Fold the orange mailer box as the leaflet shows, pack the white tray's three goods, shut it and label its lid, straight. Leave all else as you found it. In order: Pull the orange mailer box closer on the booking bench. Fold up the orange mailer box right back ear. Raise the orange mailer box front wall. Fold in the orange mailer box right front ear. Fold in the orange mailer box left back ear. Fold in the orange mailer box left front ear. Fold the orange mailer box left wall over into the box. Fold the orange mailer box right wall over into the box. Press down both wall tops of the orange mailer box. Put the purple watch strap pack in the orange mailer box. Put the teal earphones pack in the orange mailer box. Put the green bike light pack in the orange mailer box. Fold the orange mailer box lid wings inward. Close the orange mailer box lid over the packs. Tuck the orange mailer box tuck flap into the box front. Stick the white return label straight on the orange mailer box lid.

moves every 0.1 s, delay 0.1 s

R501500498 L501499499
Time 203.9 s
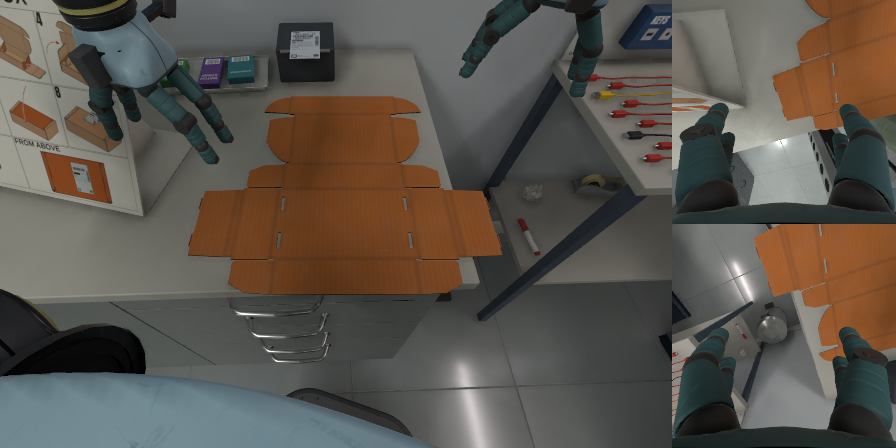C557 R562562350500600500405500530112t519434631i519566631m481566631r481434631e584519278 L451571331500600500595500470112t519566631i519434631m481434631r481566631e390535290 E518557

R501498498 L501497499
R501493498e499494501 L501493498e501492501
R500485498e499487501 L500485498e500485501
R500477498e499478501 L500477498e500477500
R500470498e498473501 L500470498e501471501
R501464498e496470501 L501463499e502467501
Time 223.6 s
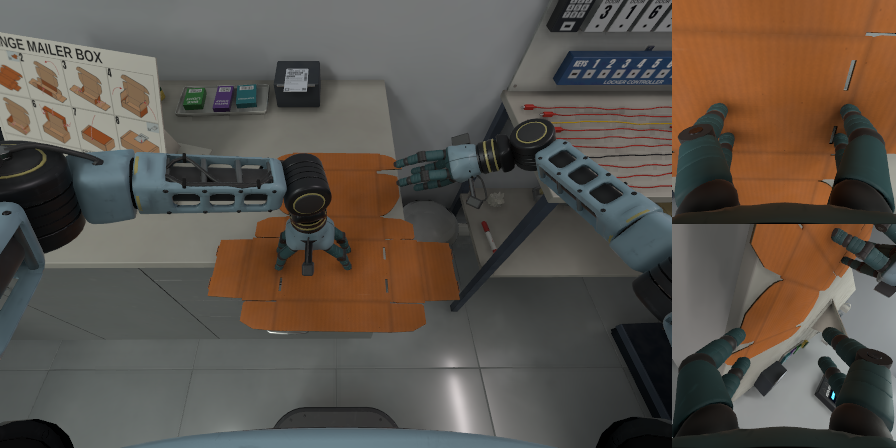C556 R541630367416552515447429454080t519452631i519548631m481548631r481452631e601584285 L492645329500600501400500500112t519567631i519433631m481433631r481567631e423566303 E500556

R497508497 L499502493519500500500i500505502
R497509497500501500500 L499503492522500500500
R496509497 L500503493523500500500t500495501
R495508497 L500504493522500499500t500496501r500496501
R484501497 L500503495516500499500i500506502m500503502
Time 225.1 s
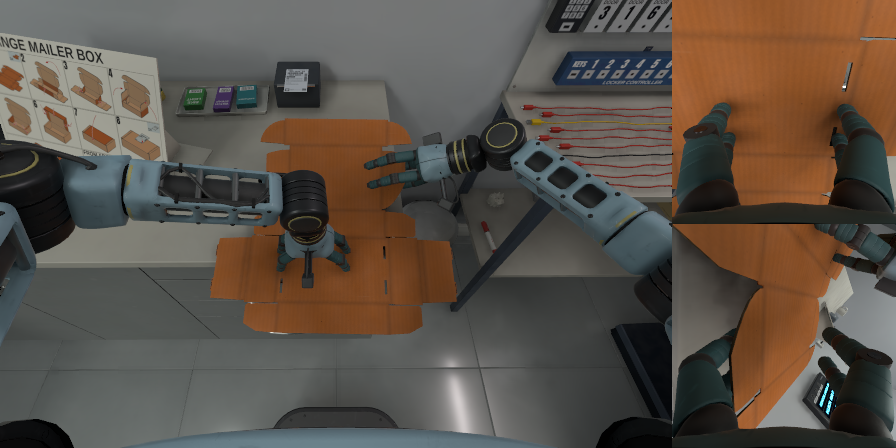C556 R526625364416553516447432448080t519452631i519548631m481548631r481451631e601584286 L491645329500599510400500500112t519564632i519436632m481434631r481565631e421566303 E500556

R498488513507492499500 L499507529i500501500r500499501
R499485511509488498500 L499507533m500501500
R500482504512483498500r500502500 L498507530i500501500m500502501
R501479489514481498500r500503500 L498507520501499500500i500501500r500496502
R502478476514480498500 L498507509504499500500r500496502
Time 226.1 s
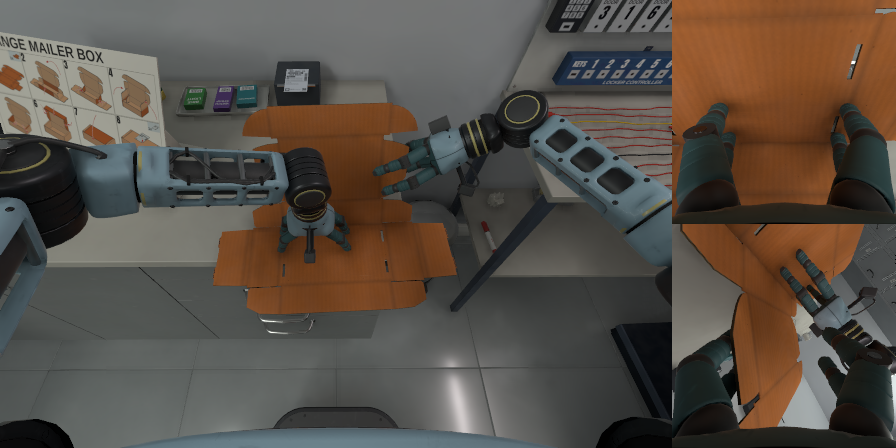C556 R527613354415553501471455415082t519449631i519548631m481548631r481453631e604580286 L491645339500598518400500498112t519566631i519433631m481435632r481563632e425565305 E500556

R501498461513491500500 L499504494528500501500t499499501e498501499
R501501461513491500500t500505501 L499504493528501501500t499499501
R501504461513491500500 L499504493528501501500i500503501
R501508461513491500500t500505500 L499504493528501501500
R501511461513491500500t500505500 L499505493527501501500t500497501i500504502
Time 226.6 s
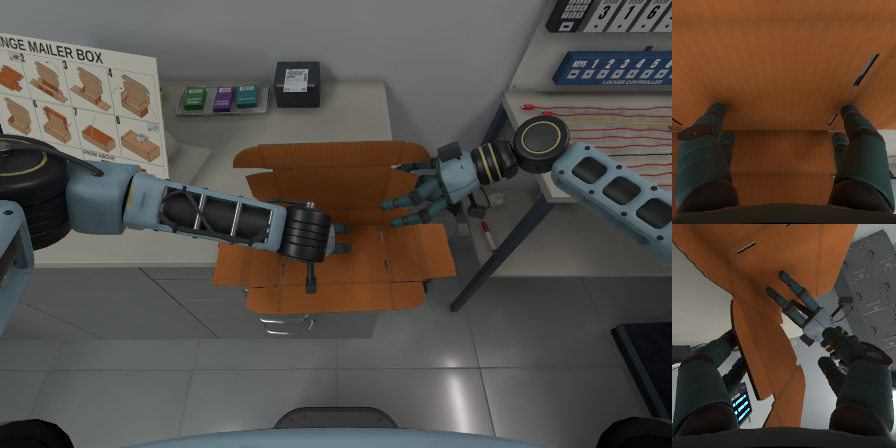C556 R528613339415553501482472406081t519451631i519548631m481548631r481452631e614579275 L491643337499586551400500497112t518567631i519432630m481434631r481566631e422565304 E500556

R501518458513490500500 L499505493526501501500
R502522456513490500500 L499505493524501501500t501497501i500505502
R501519466510492500500 L500505495517501501500
R500512479 Lt502496502i500506503
L499505498
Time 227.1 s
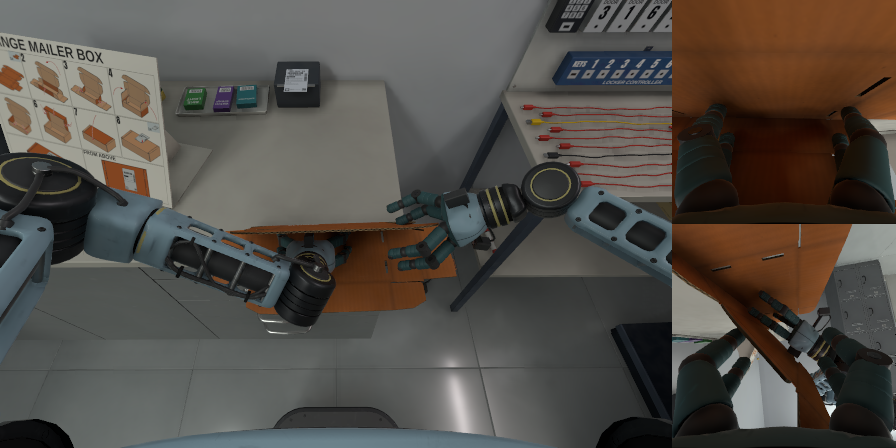C556 R529619324415553501493489401079t519453631i519548631m481548631r481452631e620578264 L492643336499566575400501498112t516568630i519432630m481434631r481566631e425570303 E500556

Lt503495502i500506503
Rt500502501 Lt503494502
Lt504494502
Li500507502
R499499503498501500500 L499505500499500501500t504494502
R498490517494503500500e494501513 L499506501492500501500t504493502i500508502
R497481533490506500500e489502524 L499506504485500501500
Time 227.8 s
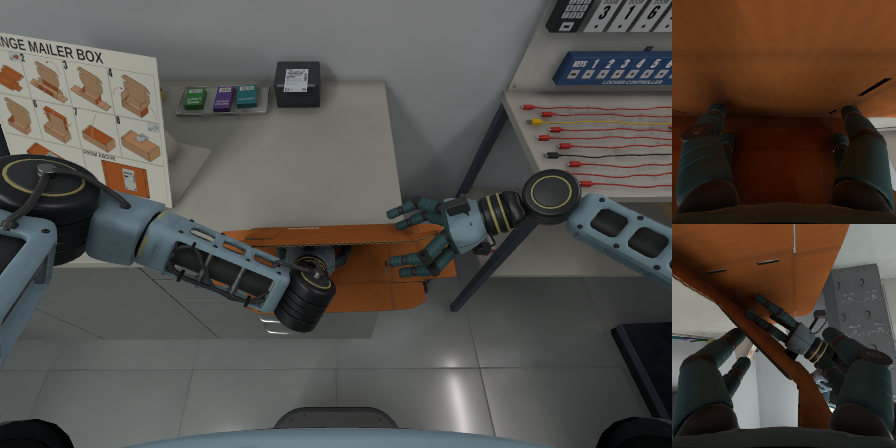C556 R529620323415553500494490401079t519452632i519548631m481548631r481452631e621578262 L492643335499564576400501498112t518568630i519432631m481434631r481566631e425571303 E500556

R498478542487508500500t500502500 L498507505479500500500i500508503e494487502
R500481544486509500500 L498508506476500500500t503493503
R505486542486509500500t500500499 L498508506474500500500t503493503i500509504
R509490540487508500500 L499509506474500499500t503493503i500510504
R515494539487508500500t500499499 L499509506474499499500i500511504
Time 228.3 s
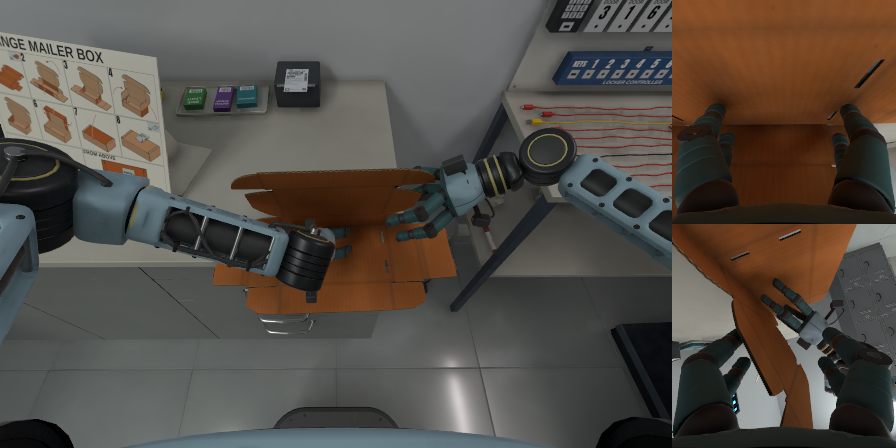C556 R530613337415553500485475404078t518454631i519548631m481548631r481452631e616579272 L492643337499582558400499498112t519567631i519431630m481434631r481566631e423566304 E500556

R521497538488508500500t500499500 L499510506476499499500
R536500536489508500500t500499500 L499510505478499499500i500512504
R547502531490507499500t500507500i500494500m500494500r500505500 L499509504481499499500t502492502
R542506520493503493500t500513500i500488500m500488500r500511500e496490511 L499504503486499499500i500513505
R529510510495499486500t500513500i500488500m500488500r500499500 L499498502490499499500t501492503
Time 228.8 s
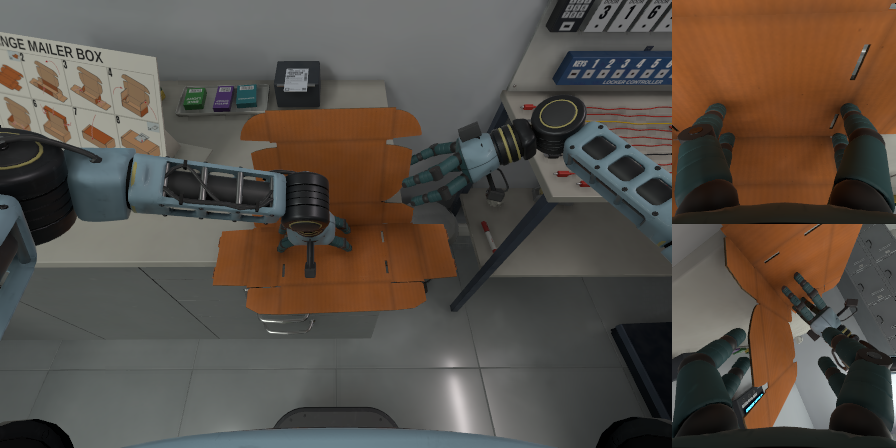C556 R540612352415553499476460412077t519454631i519547631m481547631r481453631e611579279 L492644338499596528400499499112t520567631i519432630m481434631r481566631e423563304 E500556

R516512502497495481500t500505500i500490500m500490500 L499492501493499499500
R509513498498494478500t500503500i500495500m500495500 L498489502495499499500i500512503
R507513496498493477500t500503500i500496500m500496500r500506500 L498491502494500500500t500497501i500507502
R507513495498493476500t500514498i500482497m500482497r500524498 L498494502492501500500t499504499i500496499
R507514495498492476500t500501500i500499500m500499500r500509500 L498498503490501500500t498506498i500491497
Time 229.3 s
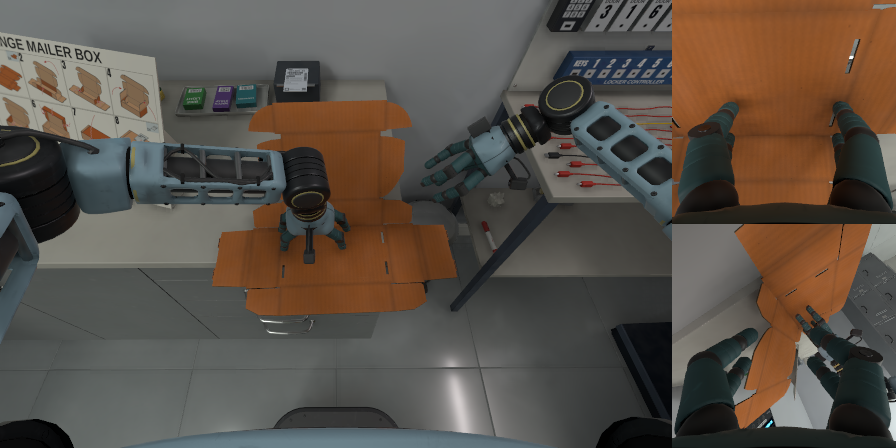C557 R549617353429570493470461413052t519466631i519534631m481535631r481454631e609575283 L491642339500599516400500498099t520559634i519444634m481434631r481566631e424563304 E500556

R506514496498492477500t500502500i500496500m500496500r500504500 L499500504489501500500t498506498i500491497
R506515496498492477500t500494501i500507501m500507501r500499500 L498502504489501500500
R505515497498493477500r500501500 L498503503491501500500e509501502
R506514496498493477500 L499505502494501499500i500498499
R505514496498493477500 L499507500
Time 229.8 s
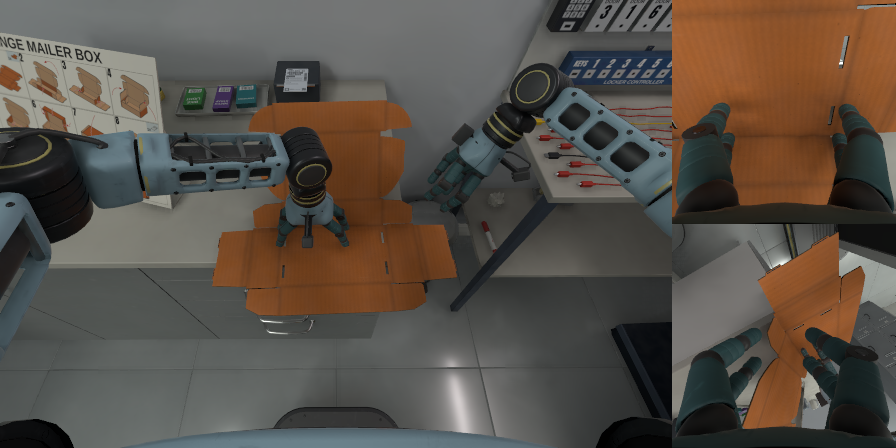C557 R552624351455588484469468411046t519469631i519531631m481531631r481466631e605572288 L491642340500600502400500500112t518566632i519435632m481434631r481566631e426564304 E500556

R505515496498492477500t500499500e481493517 L499508499
R503517496498492477500 L499509499
R498526497498494481500 L499510499
R493533497499496487500 L499509499
R493529498 L499508499
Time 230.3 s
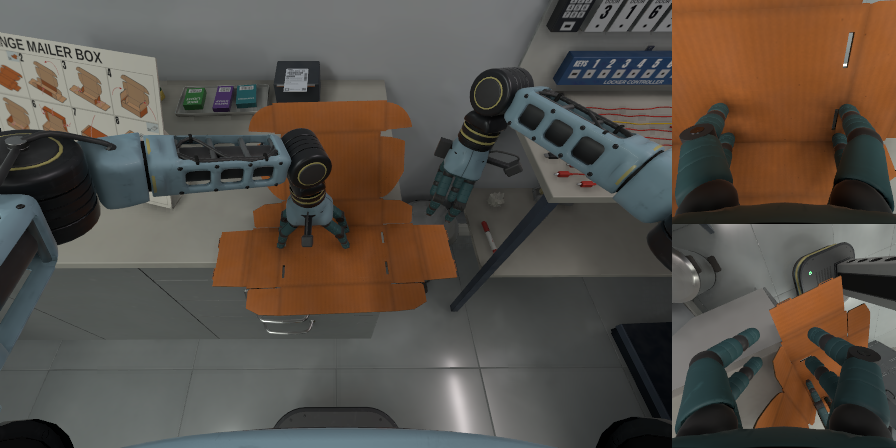C556 R555631350485596478469474408049t519467631i519533631m481533631r481467631e598570294 L491645340501600500400501500112t518566631i519434631m481434631r481566631e428565304 E500556

R495519498 Lm500500501
Lt500499500
R498503500500500499500
hold
Lm500501500
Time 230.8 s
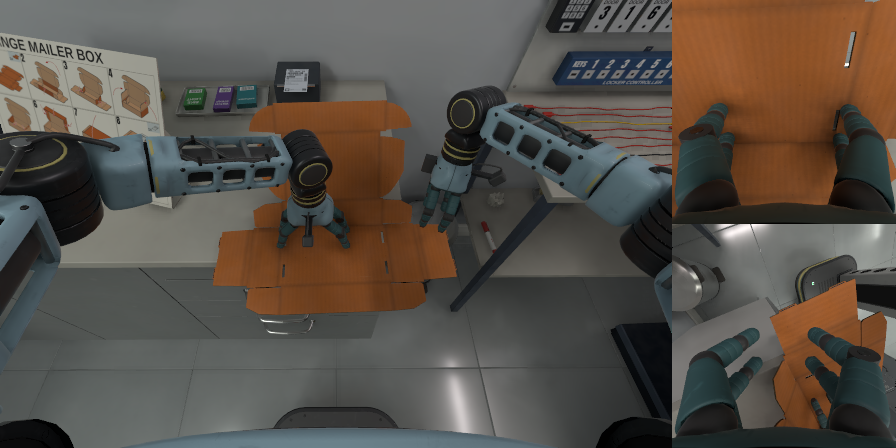C556 R553639350491597478469476408049t519467631i519533631m481533631r481467631e594573297 L491646341500600500400500500112t518567631i519433631m481433631r481567631e428565305 E500556

hold
Li500501501r500499501
Lt500498501
R500500501
Lr500498501
Lm500501501
hold
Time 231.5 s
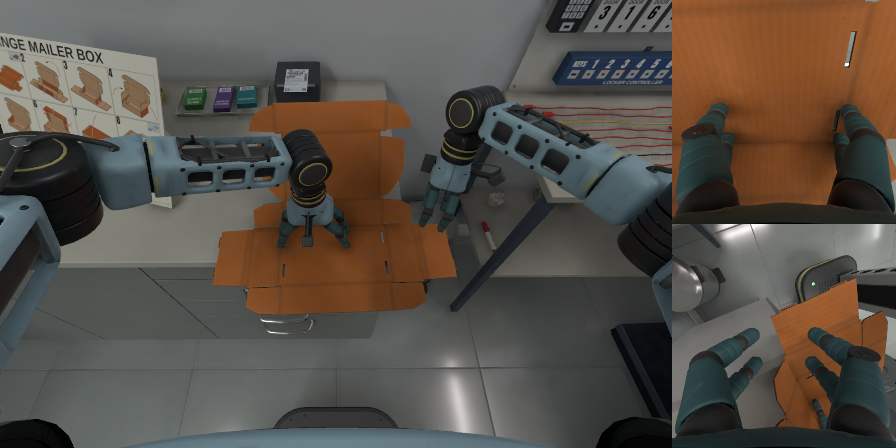C556 R553639351491597477469476408049t519467631i519533631m481533631r481467631e594573297 L491646341500600500400500500112t518567631i519434631m481434631r481567631e428565305 E500556

hold
L499507503500501500500t501497501r500498501
L499507507500503500500i500502501
L500507511500504500500i500502500m500502500
L500507514500504500500r500497500
L500507512t499498500
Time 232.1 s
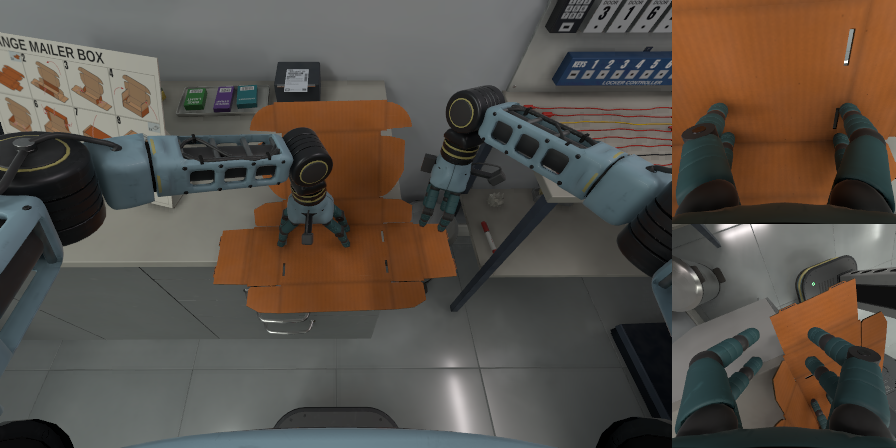C556 R553639351491597478469476408049t519467631i519533631m481533631r481467631e594573298 L491646343500600500400500503112t520566631i519433631m481434631r481567631e429566306 E500556

L499507508500502500500t498498501
Li500503501r500497501
Lr500496502
hold
Li500503502
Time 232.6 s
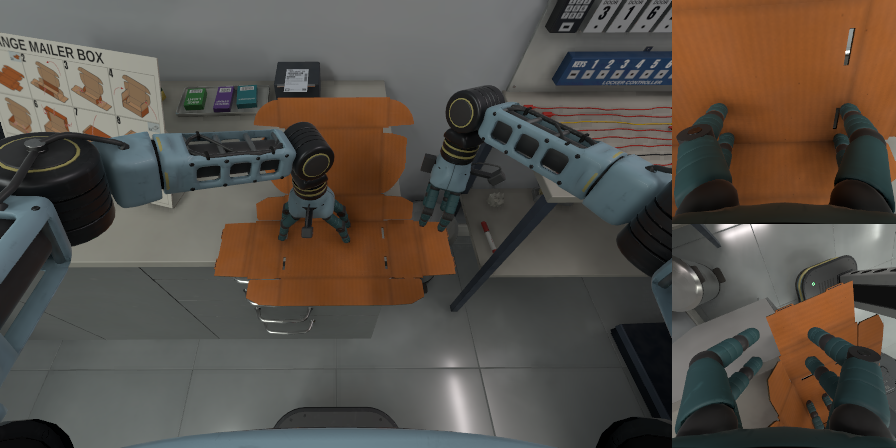C556 R553639351491597478469476408049t519467631i519533631m481533631r481467631e593573298 L491646346500600500400500505112t519566631i519433630m481433630r481567630e431566306 E500556

R497501502 Lt498497501m500503502r500496502
R487508505500499500500
R476514508 Li500504502
R469511504 Lt498498501r500496502
R468502496
R475490483 L499507501
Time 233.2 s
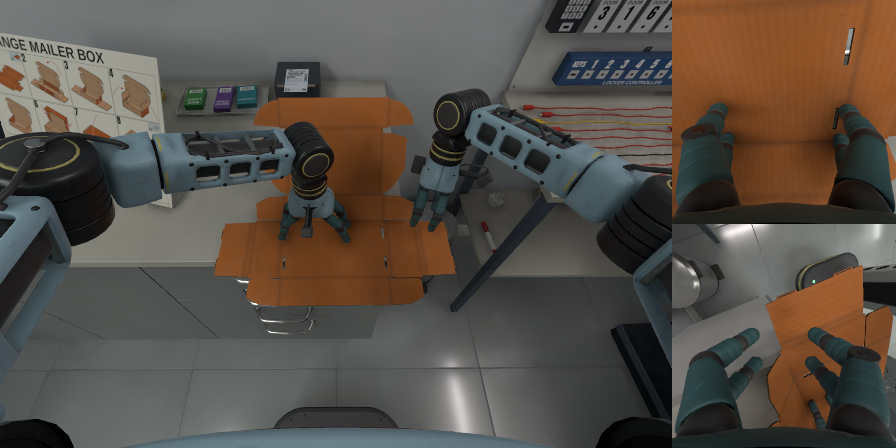C556 R548641353491597477470476408049t519467631i519533631m481533631r481467631e588574300 L491646346500600500400500505112t518566631i519433631m481433631r481567631e431566306 E500556

R482482472
R482481466503500500500e524495490 Li500505501r500495502
R476485465505500500500
R467493470508499500500
R461500476510499501500r500502500 Lm500503501
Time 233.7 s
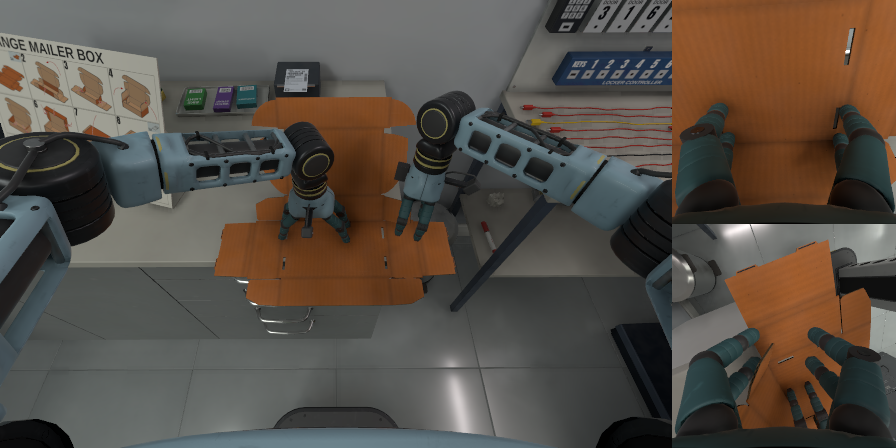C556 R539636343492598481470479407049t519467631i519533631m481533631r481465631e593574297 L491646345500600500400500505112t518566631i519434631m481434631r481567631e431566306 E500556

R458506488509499501500 Lt500498501
R460509498506500501500r500503500 Li500504502
R464511509 Lt500497501
R471512514 Lr500494502
R480509512r500502499
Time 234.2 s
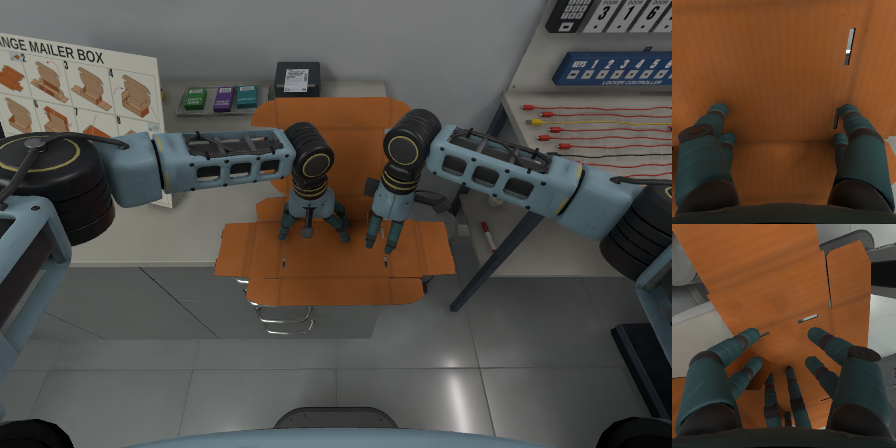C556 R524638339492599491470488405049t519467631i519533631m481533631r481467631e589576299 L492646346500600500400500505112t518566631i519434631m481434631r481567631e431566306 E500556

Li500505502m500504501
hold
Rr500499500
R500501501
Rr500497501
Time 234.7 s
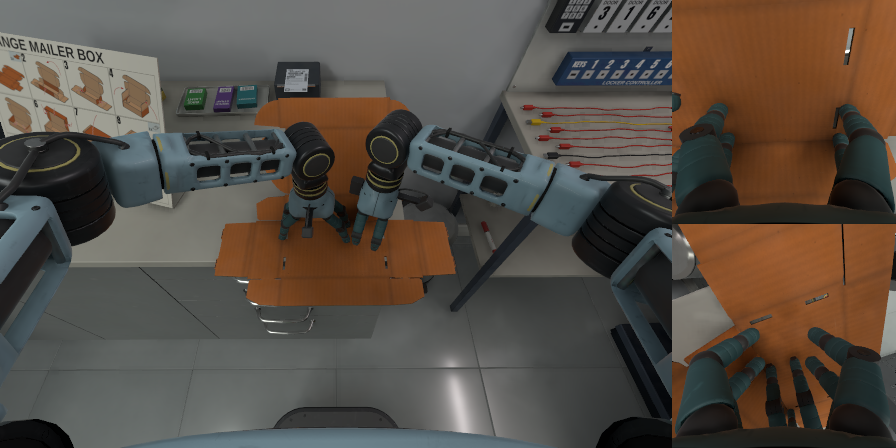C556 R519640342491599491470489405049t519467631i519533631m481533631r481470630e584577300 L492646346500600500400500505112t518566631i519433631m481434631r481566631e431566306 E500556

hold
Rr500497501
hold
Rr500498500 Lt500498501i500506503m500504502
Rr500498500
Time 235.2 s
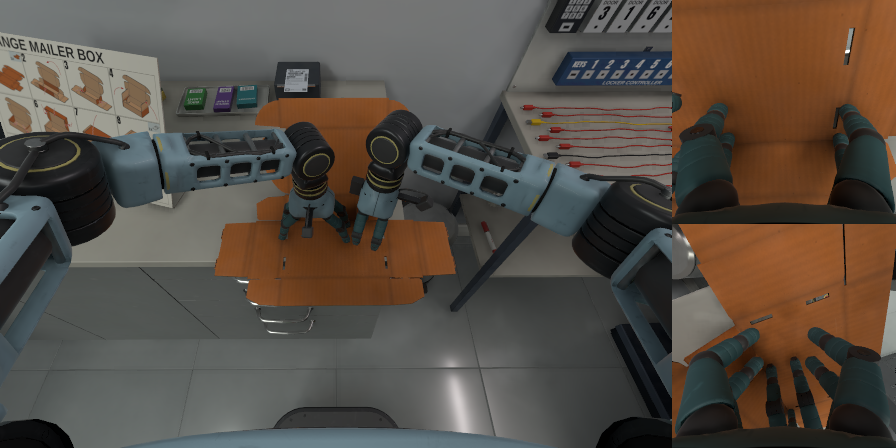C556 R519640342491599491470489405049t519467631i519533631m481533631r481468631e584577300 L492646346500600500400500505112t518566631i519433631m481434631r481566631e431566306 E500556

R500501501 Lr500494502
Rr500498500 Li500506502
L499507501
hold
Li500506502
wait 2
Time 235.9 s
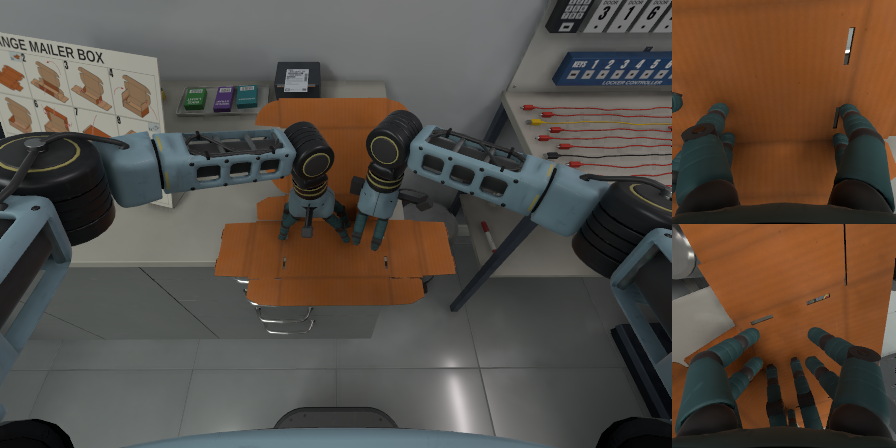C556 R520640342491599491470489405049t519467631i519533631m481533631r481467631e584577300 L492646346500600500400500505112t519566631i519434631m481434631r481566631e431566306 E500556

R513494493
R526488487499500500500
R542483489496500500500 Lt499498501
R550482496494500500500 Lr500494502
R545486495498497500500r500501500
R533491488505494501500r500501500e535489481 Lm500504502
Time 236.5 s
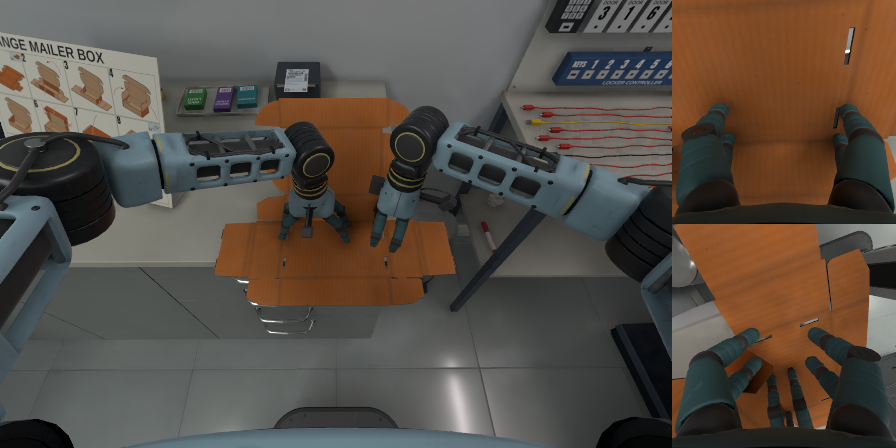C556 R530636339491599489470487405049t519467631i519533631m481533631r481466631e593575297 L492646346500600500400500505112t519566631i519434631m481434631r481566631e431566306 E500556

R521496477512492501500 Li500506501
R513499469518490501500 Lt499497500
R509501464520489502500 Lm500504501
R507501463521489502500
R506502462521489503500 Lr500493502
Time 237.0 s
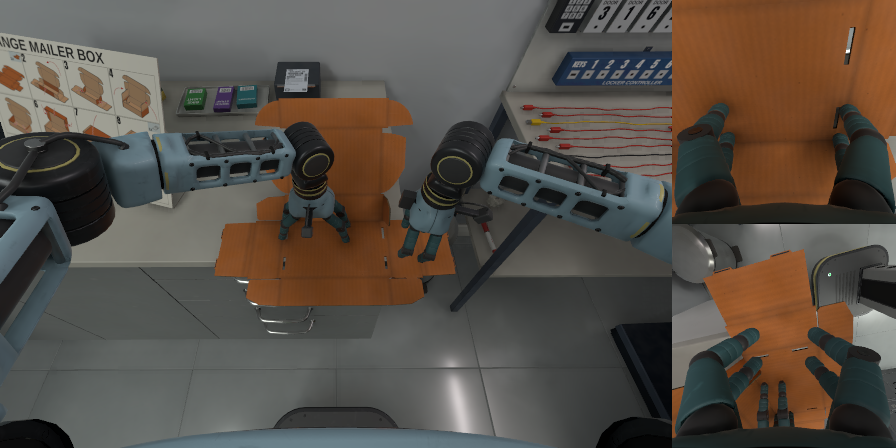C556 R540634331490599503480501402049t519467631i519533631m481533631r481466631e608572287 L492646346500600500400500505112t518566631i519435631m481434631r481566631e431566306 E500556

R504502463522489503500 Li500505502
R501503464522489503500
R494505466522489501500 Lt500498502
R481510468521493496500
R466515471520498492500 Li500505503r500493503
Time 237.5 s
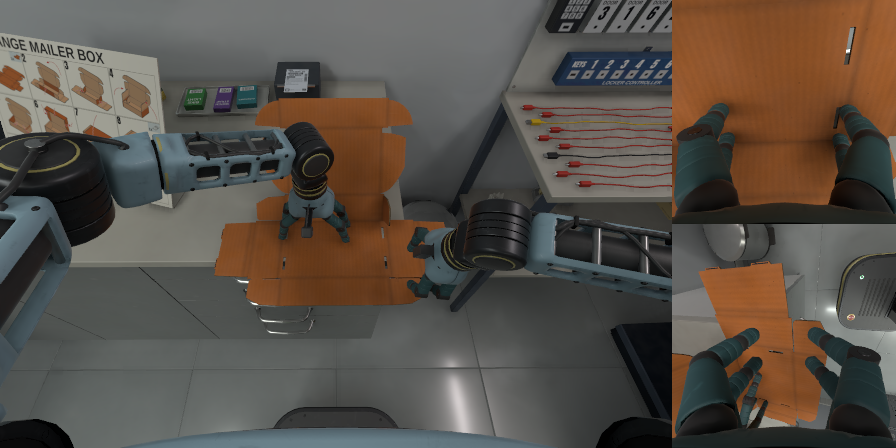C556 R541635317485594531494531405049t519467631i519533631m481533631r481467631e619571273 L491646346500600500400500505112t518566630i519435631m481434631r481566631e431566306 E500556

R453519475520502489500
R446521480519504488500 Lr500494503
R451524489515503491500 Lt500497501i500504502
R461524500510502494500
R476517516
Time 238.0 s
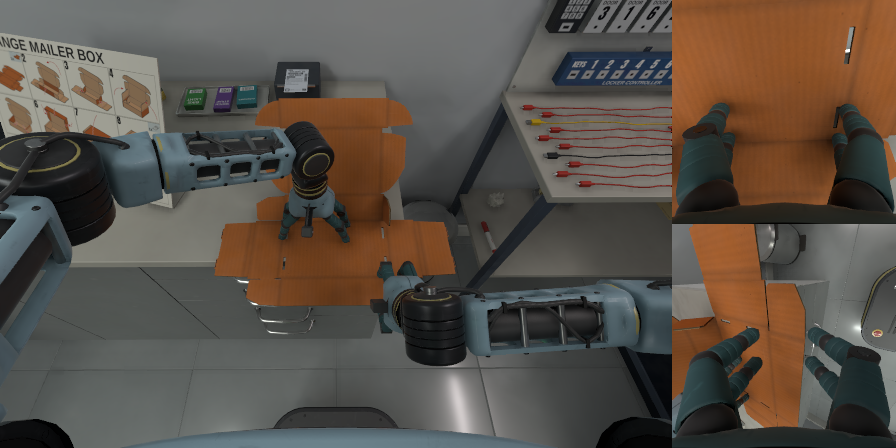C556 R526642308497584554500554416049t519467631i519533631m481533631r481467631e603588281 L492646346500600500400500505112t519566631i519434632m481434631r481565631e431566306 E500556

R488506526
R495488525 Lt499498501i500504501r500495502
R498473518
R499463518
R499462523m500497500
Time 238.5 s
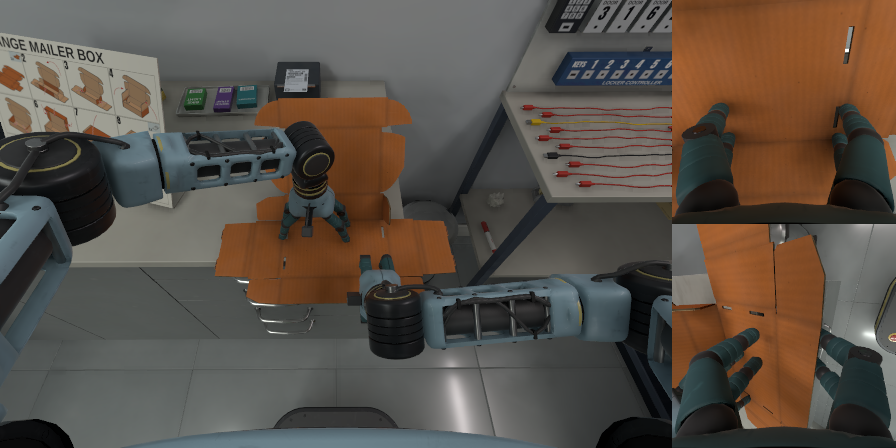C556 R520643315500582557501557418052t519467631i519536631m481536631r481467631e596591285 L492646346500600500400500505112t519566631i519434631m481434631r481566632e431566306 E500556

R498471533i500495500m500495500 Lr500496501
R498482540i500494500m500493500
R499495541i500492499m500492499
R499504537i500491499m500490499 Lt499497500m500502501
R499506525i500490499m500489499 Lm500501501
